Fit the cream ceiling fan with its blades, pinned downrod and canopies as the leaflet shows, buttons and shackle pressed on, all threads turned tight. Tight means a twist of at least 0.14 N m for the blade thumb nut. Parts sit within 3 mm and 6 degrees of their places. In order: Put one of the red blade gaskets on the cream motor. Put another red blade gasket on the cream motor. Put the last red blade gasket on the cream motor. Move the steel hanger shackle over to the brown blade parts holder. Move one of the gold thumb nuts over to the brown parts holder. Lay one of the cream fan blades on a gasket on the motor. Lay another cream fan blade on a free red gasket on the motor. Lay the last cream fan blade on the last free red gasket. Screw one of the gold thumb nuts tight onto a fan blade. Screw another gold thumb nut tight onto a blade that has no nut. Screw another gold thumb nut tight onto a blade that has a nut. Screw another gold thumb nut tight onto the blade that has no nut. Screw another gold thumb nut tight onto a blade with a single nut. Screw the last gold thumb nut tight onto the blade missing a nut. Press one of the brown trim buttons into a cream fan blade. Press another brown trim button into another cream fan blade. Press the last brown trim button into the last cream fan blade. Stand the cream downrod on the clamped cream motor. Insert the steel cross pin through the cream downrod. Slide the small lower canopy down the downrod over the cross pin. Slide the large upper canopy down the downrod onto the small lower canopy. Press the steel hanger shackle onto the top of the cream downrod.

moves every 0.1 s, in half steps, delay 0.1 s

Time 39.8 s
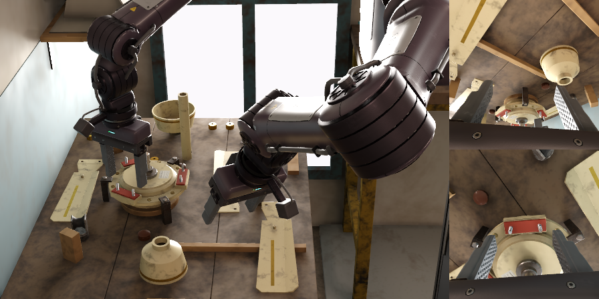C530 R449690552500600500416500555067e502590595 L497680505468586539412489454068e538587411

R566462567 L445508522479568530500e446492532
R576470578500500500500 L446508521479570530500
R580478580 L446508521481570531500
R582484579 L446510521481570531500
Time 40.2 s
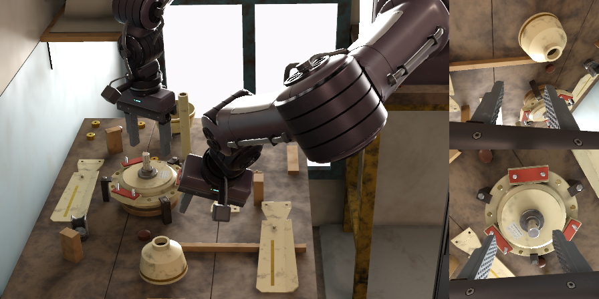C530 R462681566500600500416500555067e507583618 L484682509471586542407465507048e527585417

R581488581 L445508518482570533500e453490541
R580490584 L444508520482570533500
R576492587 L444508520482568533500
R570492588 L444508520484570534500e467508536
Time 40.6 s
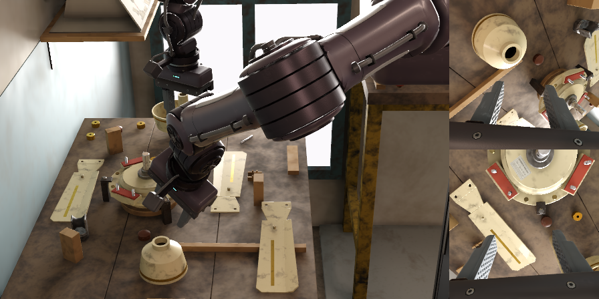C530 R477678582499600500416500555067e519581640 L473685513473585545431451552048e518584425

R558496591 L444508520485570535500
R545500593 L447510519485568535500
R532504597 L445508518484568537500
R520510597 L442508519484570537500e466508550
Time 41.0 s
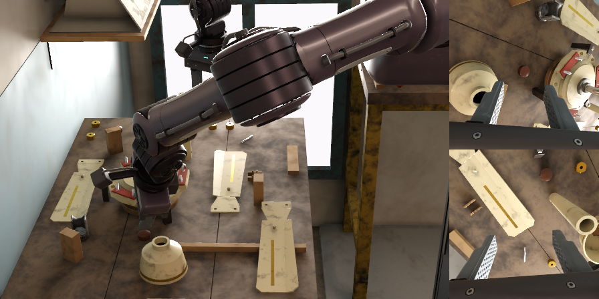C530 R492677604500600500416500555067e538580655 L459687518476584548489448585048e510584434

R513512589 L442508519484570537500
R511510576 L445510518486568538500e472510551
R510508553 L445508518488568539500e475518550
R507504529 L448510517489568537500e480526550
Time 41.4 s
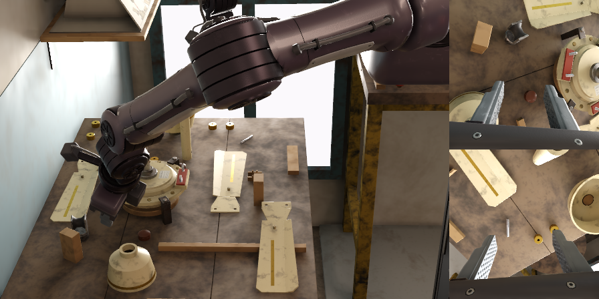C530 R495680624500600500416500555067e552581662 L445689523479584551548464580048e504585444

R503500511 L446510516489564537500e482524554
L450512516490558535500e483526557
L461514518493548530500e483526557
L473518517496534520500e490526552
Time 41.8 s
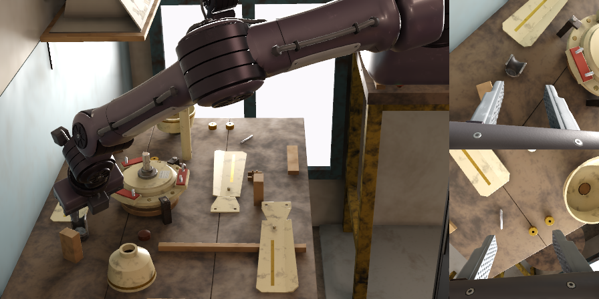C530 R496681629500600500416500555067e554581663 L433692527482583553587489548048e499590455

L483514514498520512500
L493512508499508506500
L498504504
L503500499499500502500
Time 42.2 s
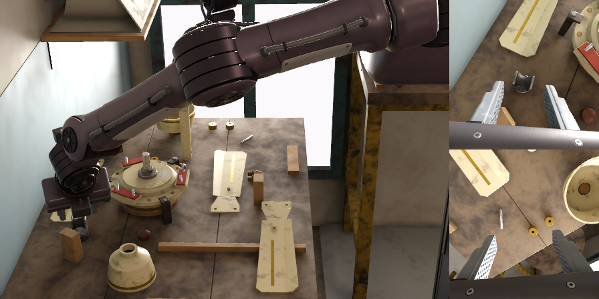C530 R496681629500600500416500555067e554581663 L428696530483582555595500531048e498594463

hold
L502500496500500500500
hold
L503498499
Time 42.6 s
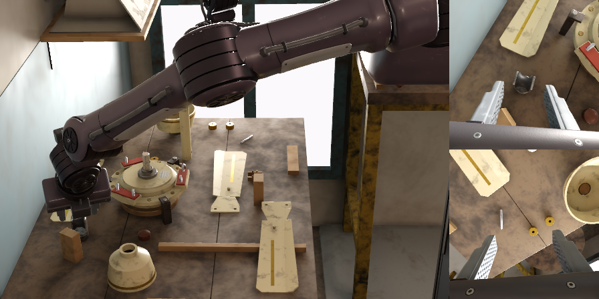C530 R496681628500600500416500555067e554581663 L428696530482582554595500531048e498594464

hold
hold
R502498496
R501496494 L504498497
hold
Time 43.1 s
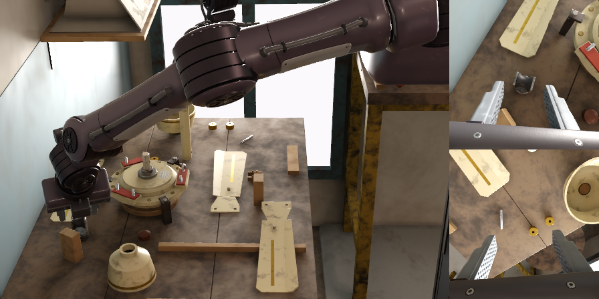C530 R496681628500600500416500555067e554581663 L428696531482582554595500531048e498594464

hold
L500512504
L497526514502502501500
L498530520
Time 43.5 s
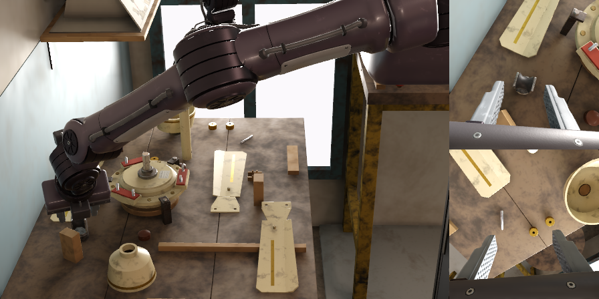C530 R496680628500600500416500555067e554581663 L428698532483582554595500531048e498595465

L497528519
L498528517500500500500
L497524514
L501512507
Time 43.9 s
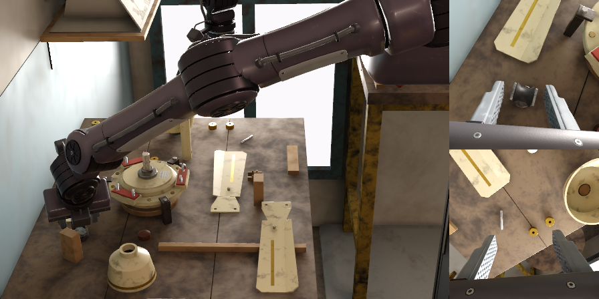C530 R496681628500600500416500555067e554581663 L426704536483582555595500530048e499602473

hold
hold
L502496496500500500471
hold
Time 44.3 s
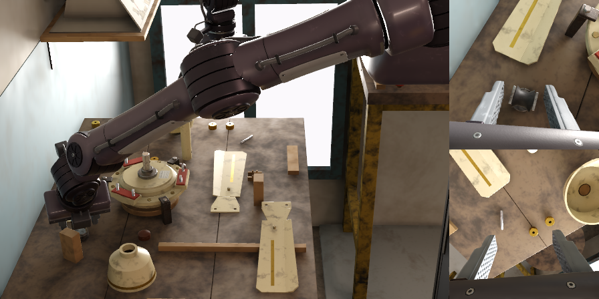C530 R496681628500600500416500555067e554581663 L426706537483582555595500530048e499604475

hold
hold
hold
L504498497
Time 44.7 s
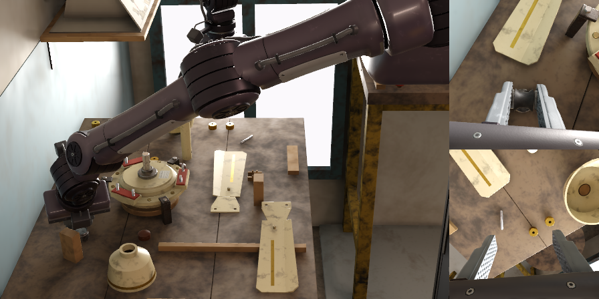C530 R496681628500600500416500555067e554581663 L426706537483582555595500530028e499604475

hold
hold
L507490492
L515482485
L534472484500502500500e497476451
